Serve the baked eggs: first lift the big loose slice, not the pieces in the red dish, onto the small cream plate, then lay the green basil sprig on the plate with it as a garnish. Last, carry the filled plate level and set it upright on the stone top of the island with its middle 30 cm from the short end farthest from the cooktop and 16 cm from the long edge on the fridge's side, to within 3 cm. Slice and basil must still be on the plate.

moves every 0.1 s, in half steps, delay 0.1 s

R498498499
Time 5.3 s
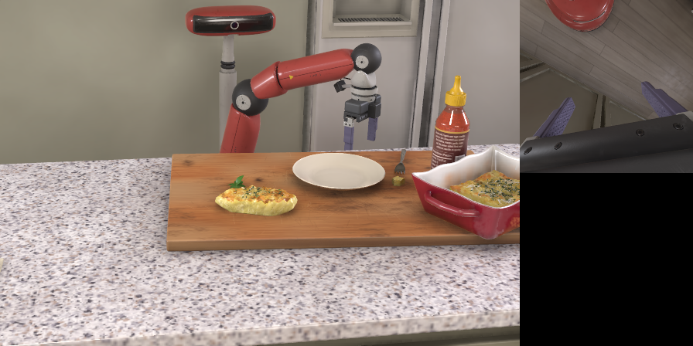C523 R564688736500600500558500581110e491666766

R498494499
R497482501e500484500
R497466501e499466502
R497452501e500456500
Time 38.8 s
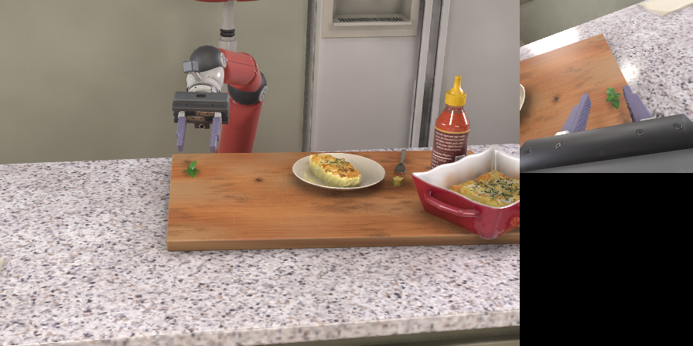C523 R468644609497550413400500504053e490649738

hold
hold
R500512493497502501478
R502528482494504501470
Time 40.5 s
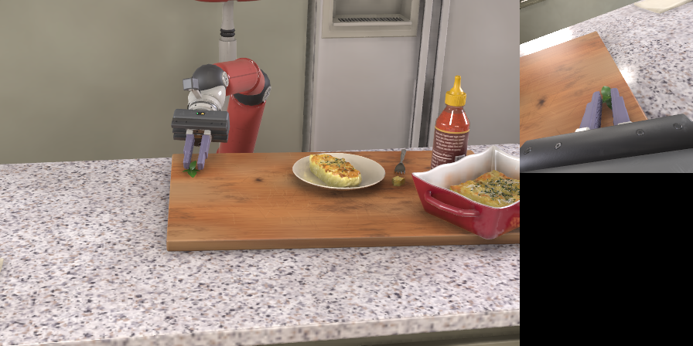C523 R468651605493547412400500508016e492649738

R501498503500500500497
hold
hold
R498498503
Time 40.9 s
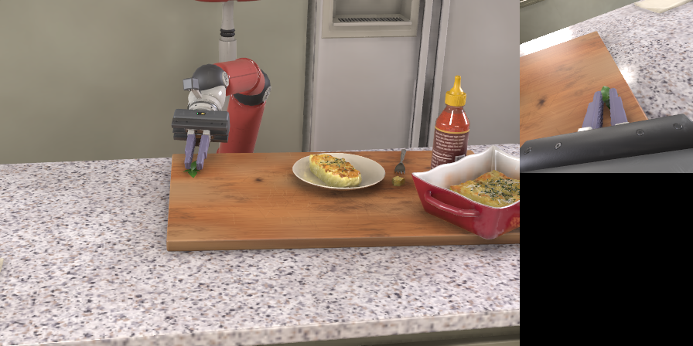C523 R468651605493547412400500508012e492649738

hold
hold
R515476502498498499500
R534456502499494497500
R569452503499486497500
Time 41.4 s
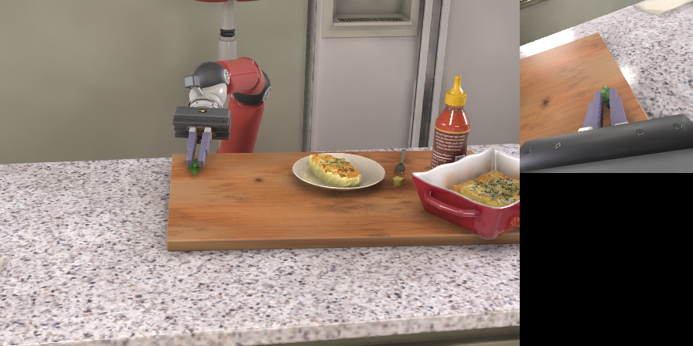C523 R470648606494547412400500507011e492649738

R597462504499480497500
R613472504499476497500
R617478505499472497500
R617482505500472496500
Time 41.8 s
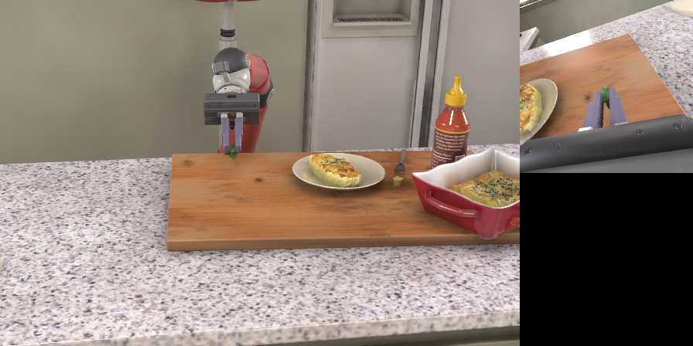C523 R490641606508547412400502492011e494650736

R616482506500472496500
R616482506500472496500
R614482505499472494500
R614482505499472494500
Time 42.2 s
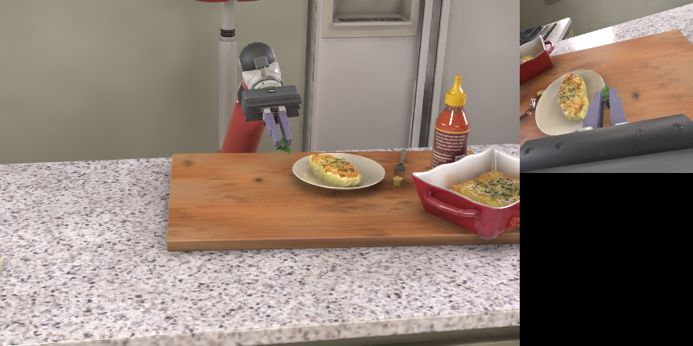C523 R515638607526547416404505473011e496653733

R616486506498472496500
R613496507499472497500
R608506508500472496500
R586514506500478496500
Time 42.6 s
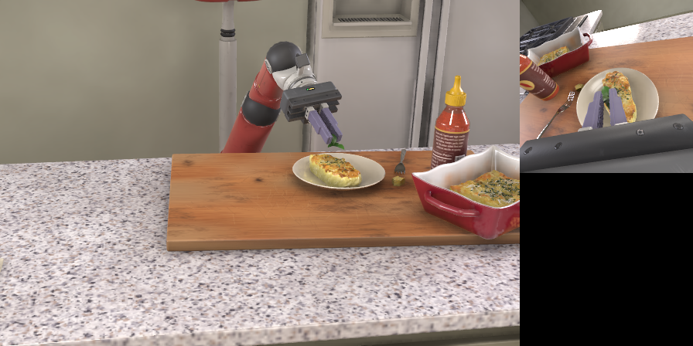C523 R539637607544546422411507454011e499658725

R561516505499484497500
R530510505499490497500
R508502503
hold
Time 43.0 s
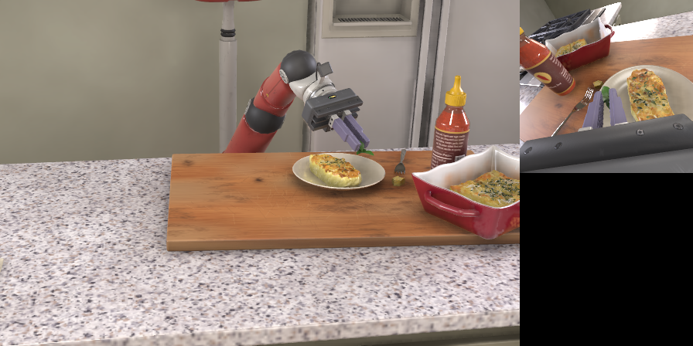C523 R550640608552545427417509445011e501662721

hold
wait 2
R501514503
R501530503502500501500
R502536504503500502500
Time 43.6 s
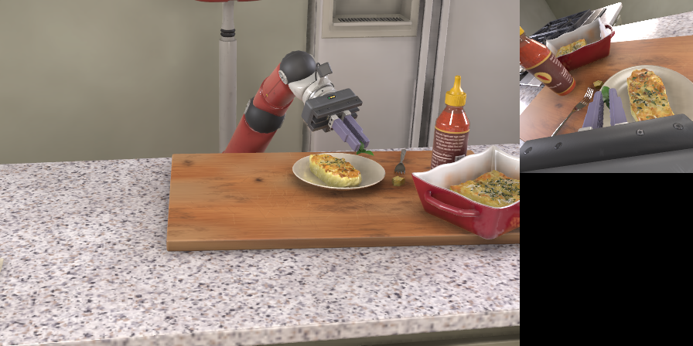C523 R550641608552544427417509445011e502661722

R499532502502500504511
R499518502
R498504503
hold
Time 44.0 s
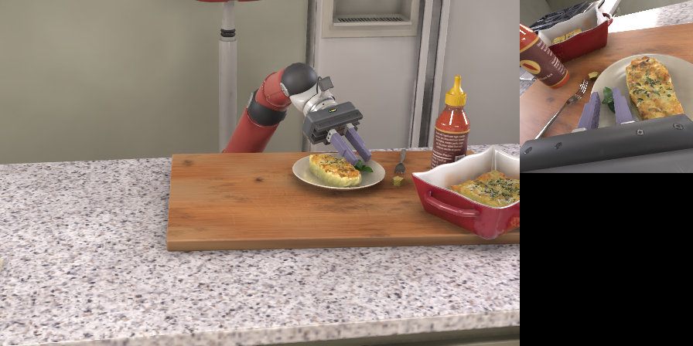C523 R550647608552547428417508445022e503658726

hold
hold
R496482510499498506500
R493466519495498516500
R489468529488496530500
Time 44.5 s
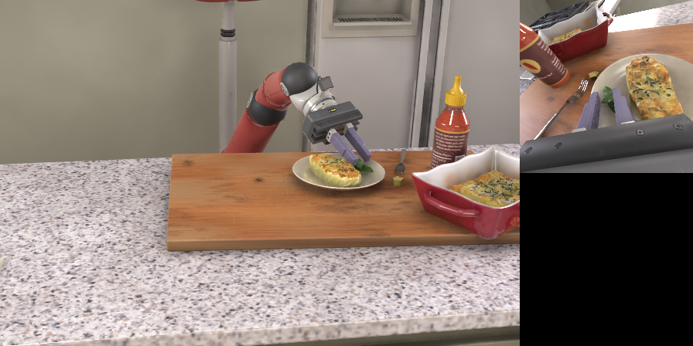C523 R550646608551547428417507445022e503659726

R487480532484494544500
R487490532482494555500
R488498528483494558497
R488504528487494558500
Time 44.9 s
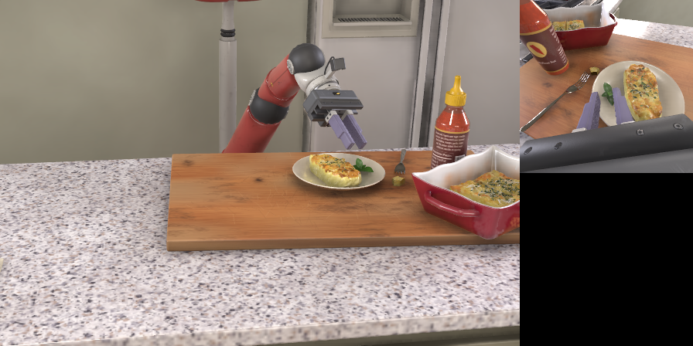C523 R548642614539553425421477443022e505658729

R486504527489494559500
R486506527491494560500
R484506525491494560500
R484506525489494559500e532498536
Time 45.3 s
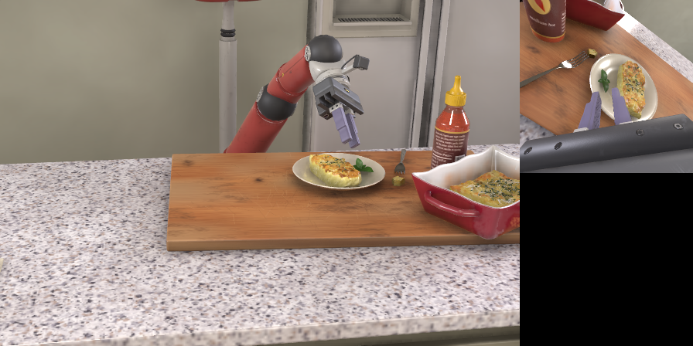C523 R545643619519559421442442443019e509657733

R484504525487492558500e533494549
R487502525488492554500e528490553
R486500522488494549500e521490549
R489502517490496539500
